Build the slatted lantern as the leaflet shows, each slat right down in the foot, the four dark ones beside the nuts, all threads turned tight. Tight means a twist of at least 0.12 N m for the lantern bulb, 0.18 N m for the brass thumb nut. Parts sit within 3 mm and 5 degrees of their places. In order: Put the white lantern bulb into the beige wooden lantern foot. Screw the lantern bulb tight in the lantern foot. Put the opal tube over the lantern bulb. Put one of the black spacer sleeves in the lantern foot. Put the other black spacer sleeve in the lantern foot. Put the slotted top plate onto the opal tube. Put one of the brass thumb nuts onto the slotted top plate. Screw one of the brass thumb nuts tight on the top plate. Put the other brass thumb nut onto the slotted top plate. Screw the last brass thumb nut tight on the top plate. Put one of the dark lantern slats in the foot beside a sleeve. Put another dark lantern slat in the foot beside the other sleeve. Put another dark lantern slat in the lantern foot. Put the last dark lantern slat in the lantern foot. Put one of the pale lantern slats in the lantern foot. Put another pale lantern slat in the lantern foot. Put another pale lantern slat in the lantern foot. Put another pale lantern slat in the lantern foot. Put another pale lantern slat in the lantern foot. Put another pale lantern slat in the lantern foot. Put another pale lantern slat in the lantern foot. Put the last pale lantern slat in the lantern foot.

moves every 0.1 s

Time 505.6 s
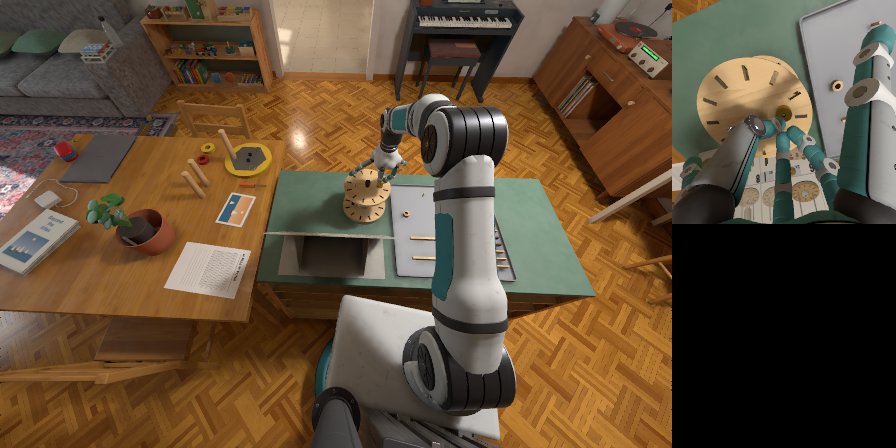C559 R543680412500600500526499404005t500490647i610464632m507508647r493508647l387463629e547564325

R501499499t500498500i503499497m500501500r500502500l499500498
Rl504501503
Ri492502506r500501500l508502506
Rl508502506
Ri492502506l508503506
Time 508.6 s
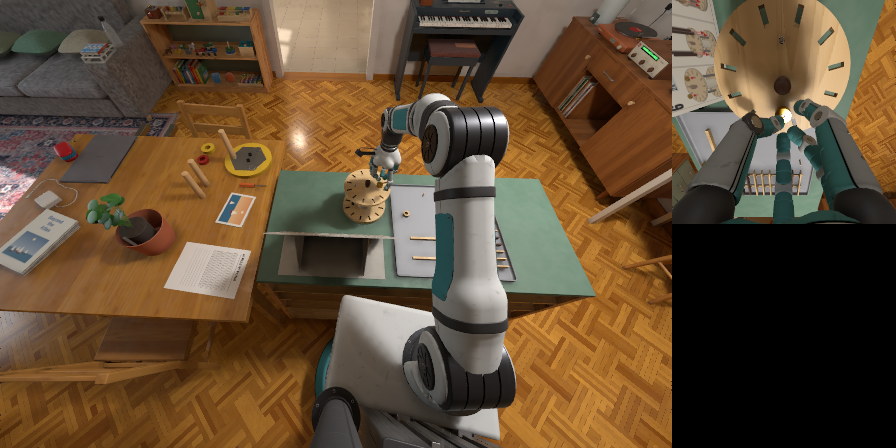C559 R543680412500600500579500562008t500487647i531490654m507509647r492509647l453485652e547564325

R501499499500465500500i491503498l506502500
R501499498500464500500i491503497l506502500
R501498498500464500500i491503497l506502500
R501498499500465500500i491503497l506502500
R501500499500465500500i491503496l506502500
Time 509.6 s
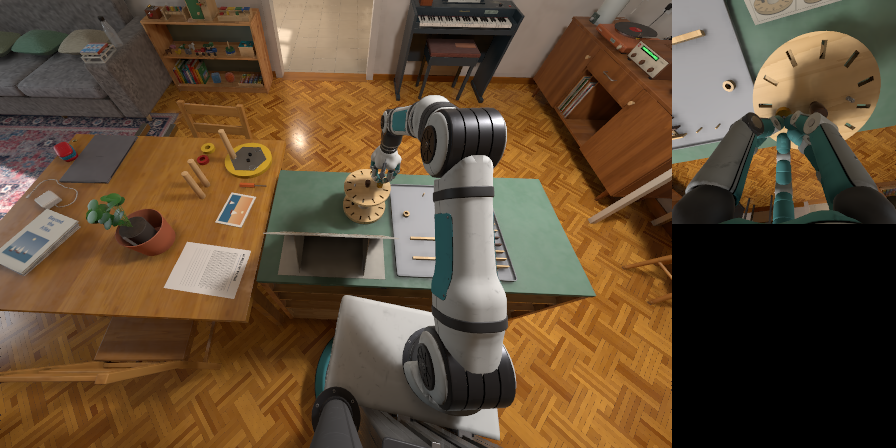C559 R543682412500600500459500591009t500488647i513496647m507510647r492509647l471491651e547564325

R501504499500464500500l506502499
R501504499500465500500l506502499
R501503499500465500500l506502499
R501503499501465500500l507502498
R500505498501475500500l507502498
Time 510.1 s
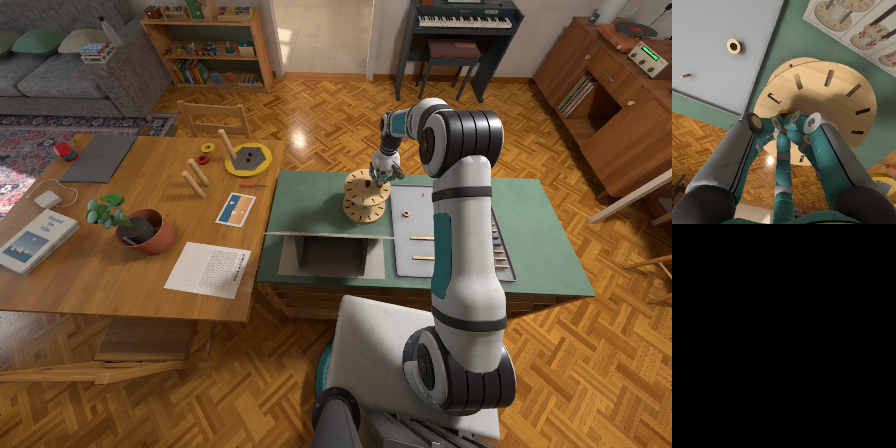C559 R543684412500600500412499548009t500488647i513496647m507510647r492509647l480494649e547566326

R500507498500490500500l507502498
R501508498l506502498
R501508498l505502498
R501508498
R501510497
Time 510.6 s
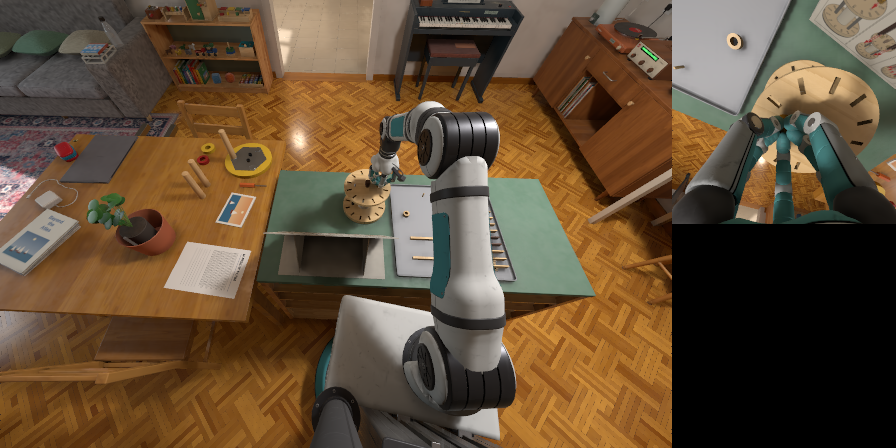C559 R543687413499600500410499544008t500487647i512495646m507509646r492509646l487496647e547568328

R501511497r501501500
Rl502501499
Rl504501498
Rl505502498
Rl507502497
R502513497500505500500
R502516496499513500500l502501499
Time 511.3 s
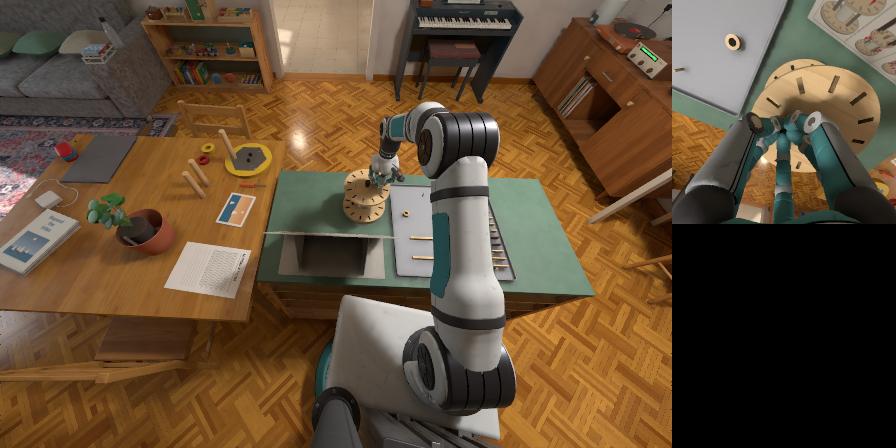C559 R543687413499600501413499549008t500487647i512495646m507509646r493510646l487496648e547568328

R502519495499523500500l503501498
R501521495499532500500l502500499
R501523495498536500500t500501499
R501524495498537500500
R501525495498538500500i500501501
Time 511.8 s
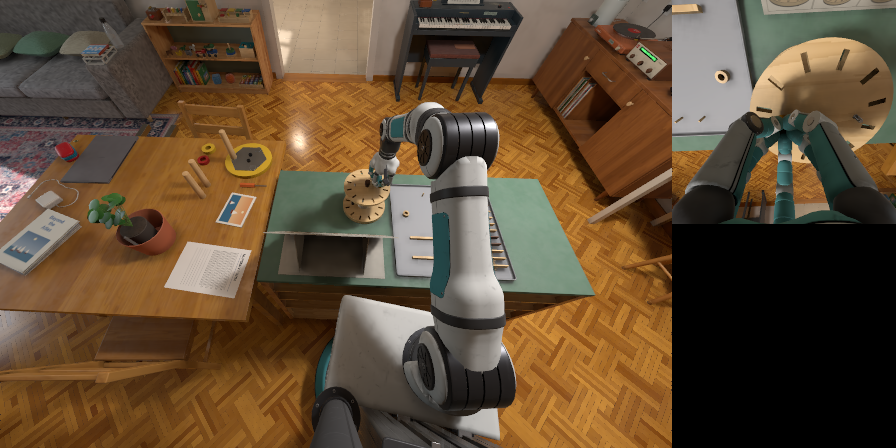C558 R543688414499600502455498589007t500488646i511493645m508507646r494510646l485498647e547568329

R501525495498538500500m499502501
R501525495497538500500
R501526495497538500500t500501500
R501526495497538500500
R501526495498538500500i501502501m498502501r498499501
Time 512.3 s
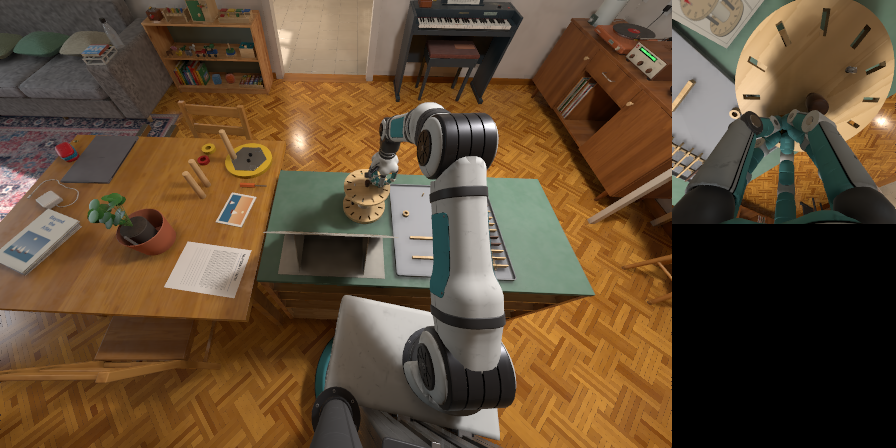C558 R543688414500600502521498598009t500487646i510492645m511505645r497511645l485501647e547568330

R501526495498538500500
R500526495498538500500
R500525496498538500500l502496500
R500526496498538500500
R500526496498538500500
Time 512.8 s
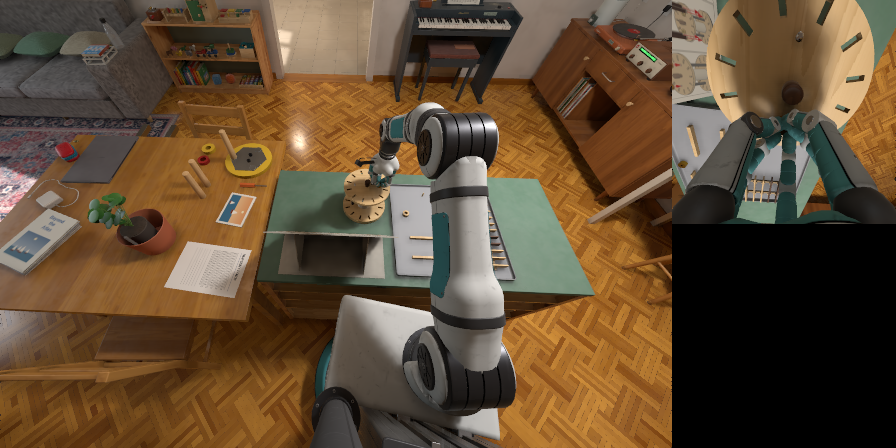C558 R543688414500600502578499563008t500488646i510491644m513503644r500511644l486502646e547568330

R500525497498538500500
R501525497498538500500
R501526497498538500500l501495501
R501526497498539500500r495500502
R501526497498539500500i501502501m498503501
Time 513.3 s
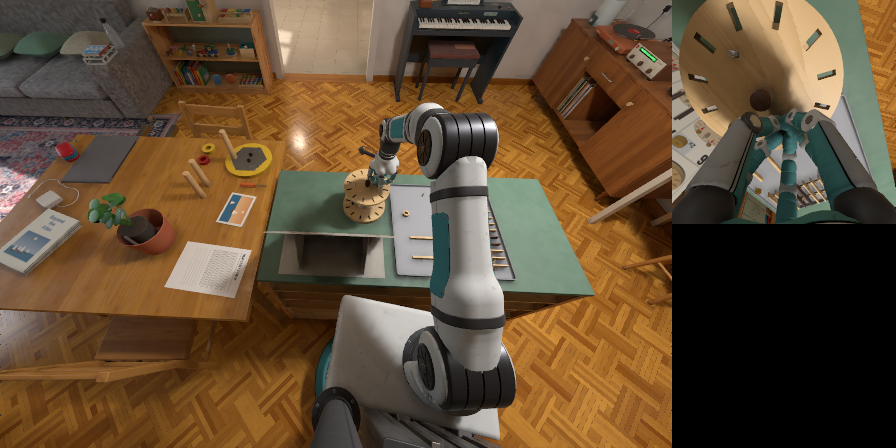C558 R543688414499600502600501499008t500487647i509490644m512502644r502511643l486503646e547568330

R502525497498538500500m498504502
R502525497497538500500
R503525497497538500500
R503526497498538500500r496500502l500494501
R504526496498538500500i501502501m499503502
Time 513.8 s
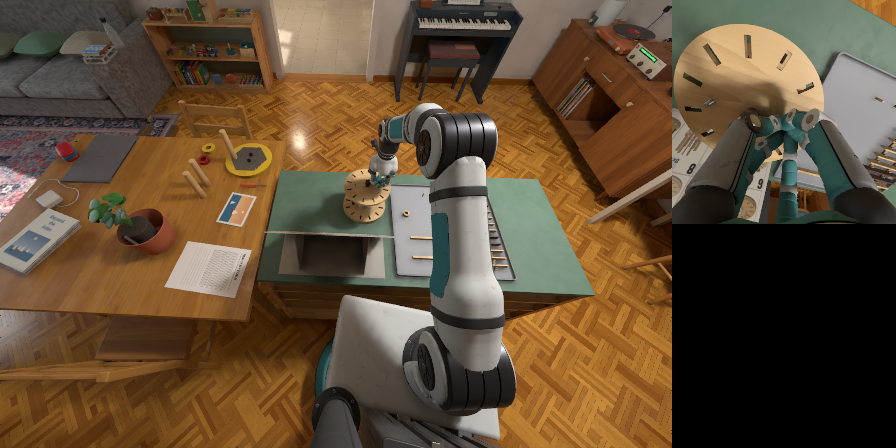C558 R542688414500600503577502436009t500487647i509490643m512501643r503511643l487504645e547568330

R504526496497538501500
R505526496497537501500
R505526495497527500500
Rm499503502r496500502
Ri500501501m499502501
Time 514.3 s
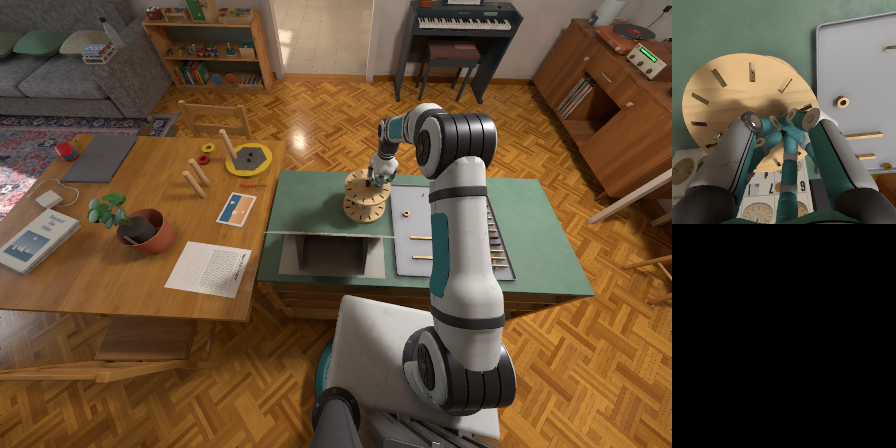C558 R542688414500600503543503410008t500487646i509490643m512501642r503511642l487500646e547568329

Rl500498500
R506525494r496500502
R506510494t500500501i501501501m499501501r498500501l500499500
R506489494t500499500i501501500m499500500r499500500l499500500
R505478495m499500500r501501500l500501500
R502475497t500498499i531492509m499504500r497502501l473491508
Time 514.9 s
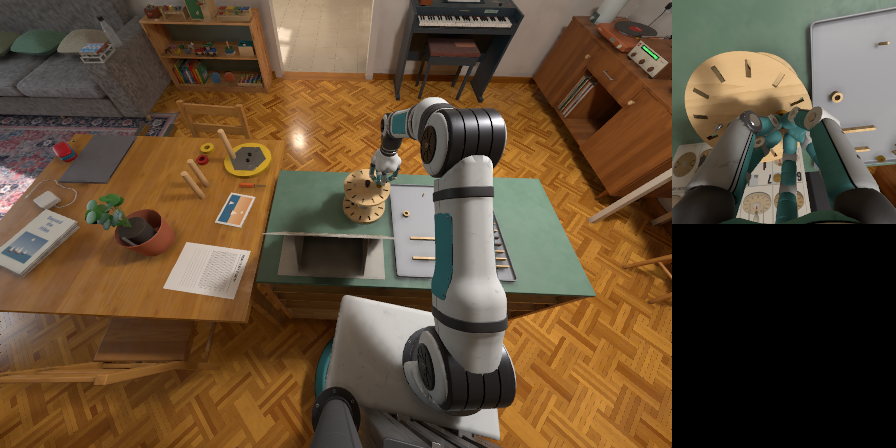C559 R543682411500600500542500409011t500485647i513490644m513503644r501512643l487500646e547565325

R500484497500501500500t500496499i560485508m500507501r494504502l444480507
Ri577480498m498509502r491503502l429474499
Rt500498500i567483485m498508502r492501502l438477489
Rl453482481
Rt500499500i522494486m500504501r496501501l470489483
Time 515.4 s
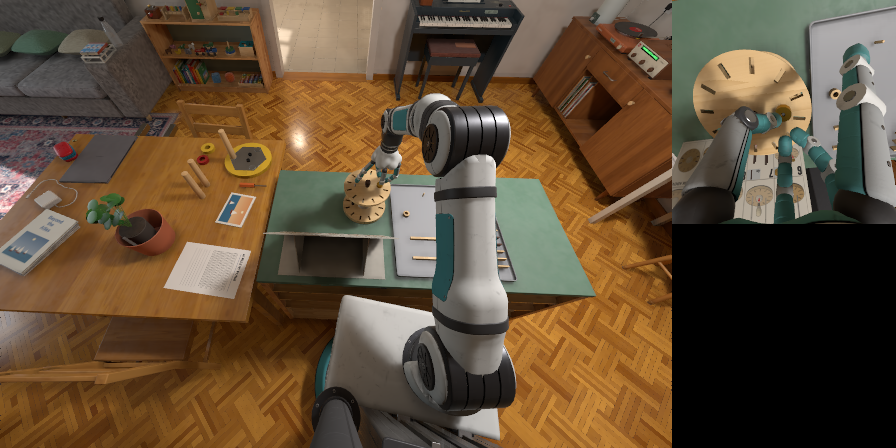C559 R543680411500600500542500409018t500482646i600468640m510513646r491514646l403469642e547563324

R508502491500496500500t500496500i510497492m503506501r495504501l483493488
R518505480500491500500t500492500m506508501r494507500l491497493
R530509468500485501500i505498496r495506500l495498496
R539513459500479501500t500496500i512496490
R543515454500476500500m501502500l496499496
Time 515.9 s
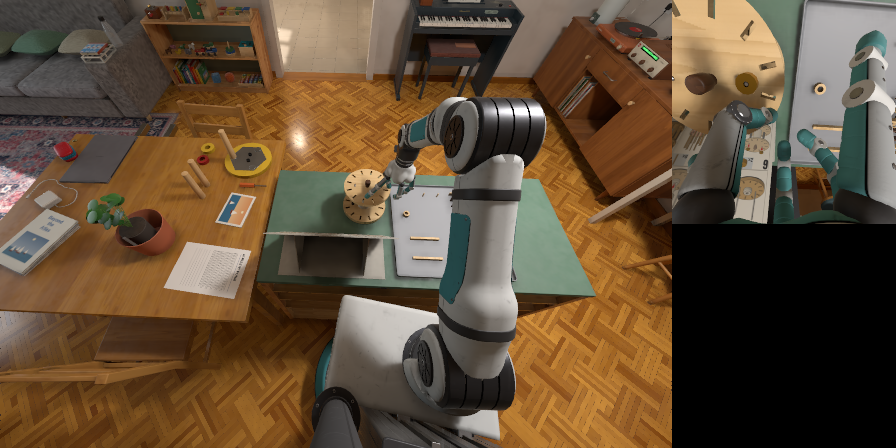C559 R557685397499600500564501423035t500474646i608465634m515521647r485521646l391465633e552557319

R544515452500476499500i507498494
R545515452500476500500i503499497
R545515452500476500500l498499498
R545515452500476500500
R544515452499475499500
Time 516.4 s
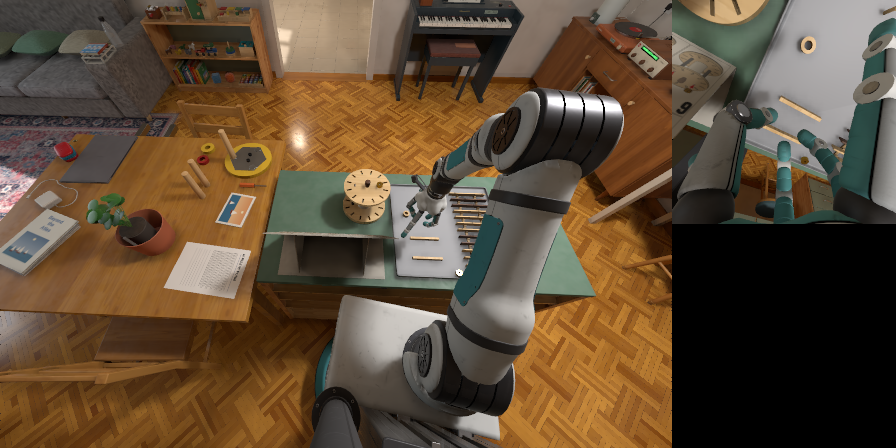C559 R581693371499600501591501459036t500474646i613463629m515521647r485521646l391465633e564550311

R545515453499475499500l496499496
R544515453500476500500
R544515452500476500500
R544516452500475499500
R543518454500476499500
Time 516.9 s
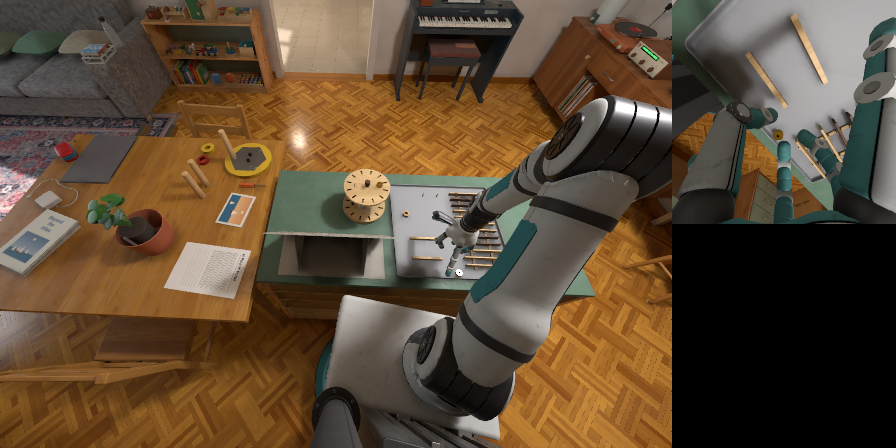C559 R604702346499600500600501504036t500474646i613463629m515521647r485521646l390465632e579549305

R542519456500477500500
R535521463499481500500
R525523472499486499500
R514520484500491499500
R505515494
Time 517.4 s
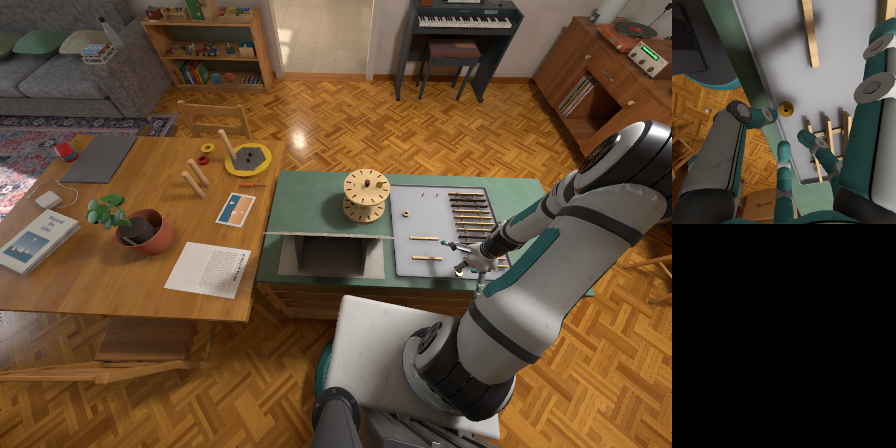C559 R618713331499600500595501531036t500474646i613463629m515521647r485521646l390465632e593556302

R500508498
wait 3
R500500499
hold
hold
R499500499
hold
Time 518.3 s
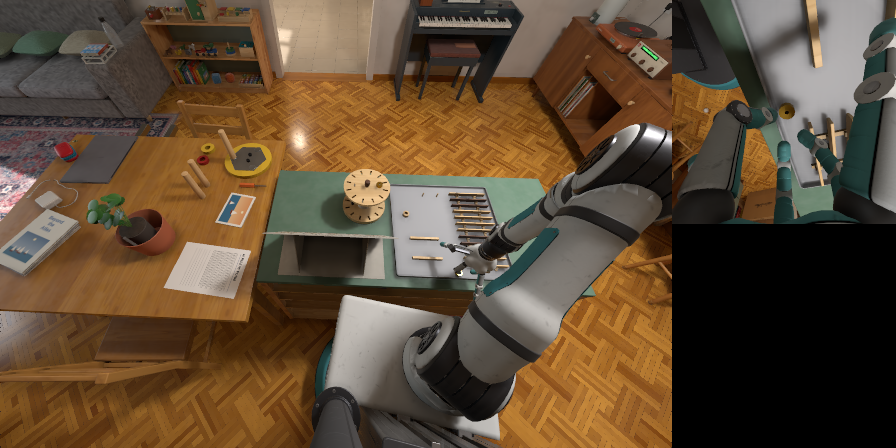C559 R618715331499600500595501530036t500474646i613463629m515521647r485521646l390465632e594557303

hold
R499505501500501500500
R498512503500502500500
R498516504500503499500
R499515503500503499500
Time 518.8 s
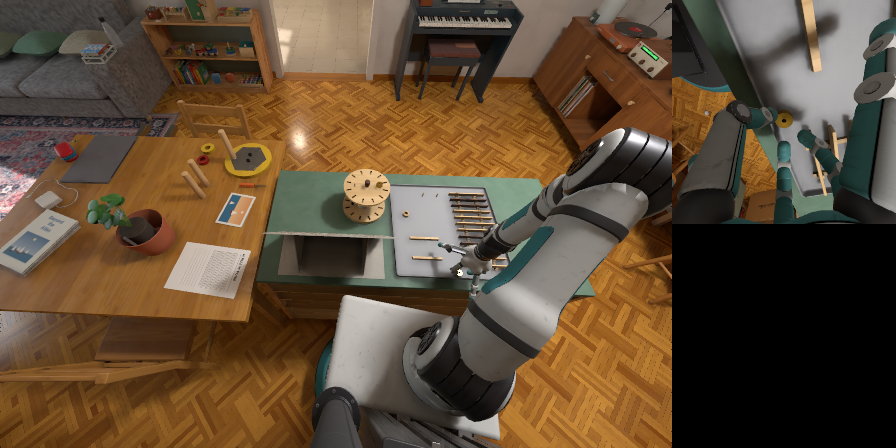C559 R617721332500600500596500527036t500474646i613463629m515521647r485521646l390465632e595561306

R499513501
R499511500
R500509500
R500507499
R500505499
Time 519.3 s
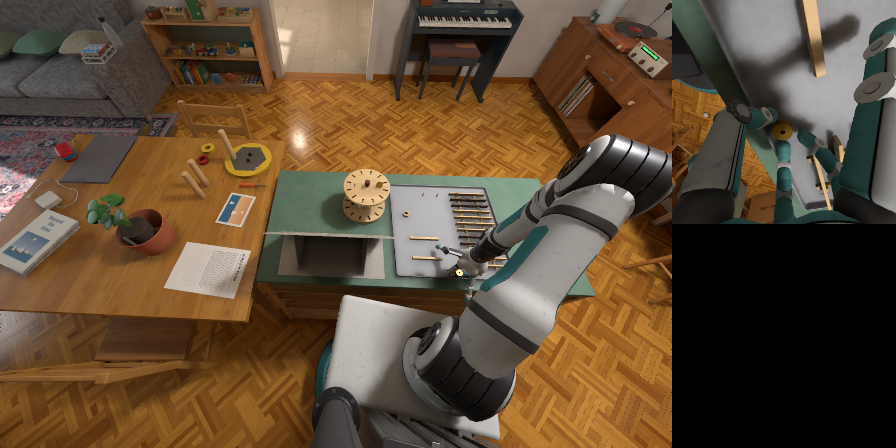C559 R617726333500600500596500526036t500474646i613463629m515521647r485521646l390465632e597566309

R500503499
hold
R499500499
hold
hold
R500499499
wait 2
R500498499
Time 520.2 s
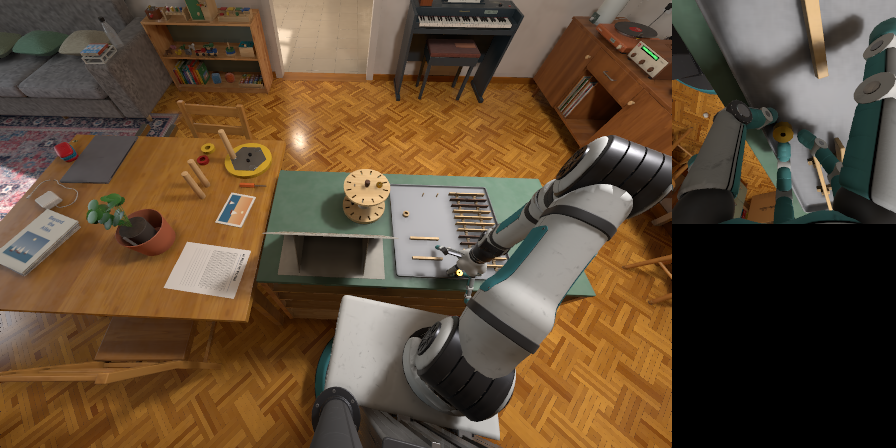C559 R617727333500600500596500526036t500474646i613463629m515521647r485521646l390465632e598567309

hold
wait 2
Rt500503500m498497500r502498500
Rt500505500m497496500r503496500
hold
Rt500505500m497496500r503496500
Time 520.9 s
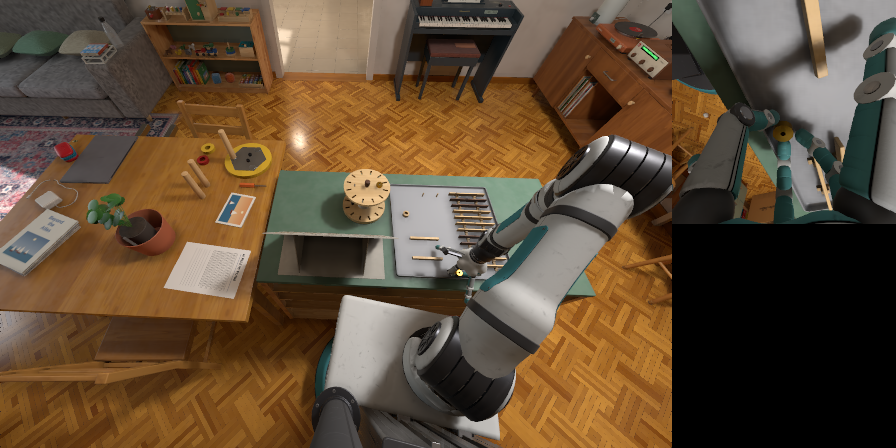C559 R617727333500600500596500526029t500478646i613463629m513518647r487518647l390465632e598567309

Rt500505500m497496500r503496500
Rm497496500r503496500
Rt500501500m497495500r500499500
Rm500499499r501498499
Rt500507497i498501502m497496497r504494497l498499498
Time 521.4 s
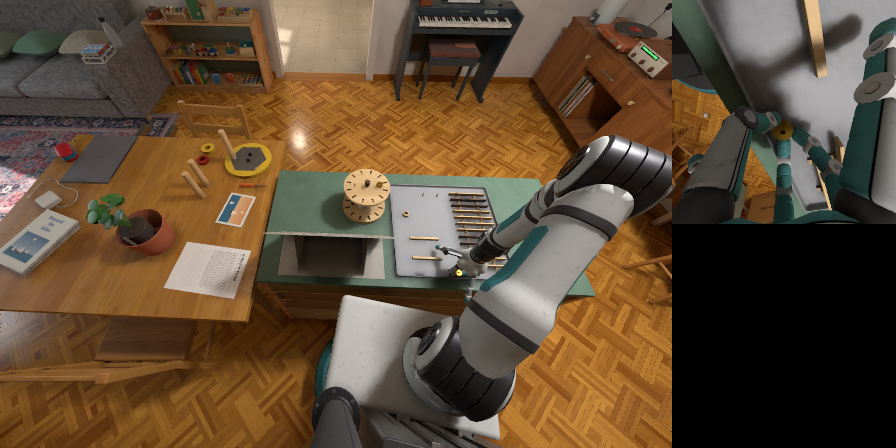C559 R617726333500600500596500526022t500481647i613463629m511514647r488516647l390465632e598567309

Rt500512494i494502505m495493495r507491495l501500501
R500496499m494493495l505501504
R500490499t500511494i494502505m494492495r506491495l506502505
R500478499500499500500i494502505l506502505
R499464499500497500500i494502505l505502504
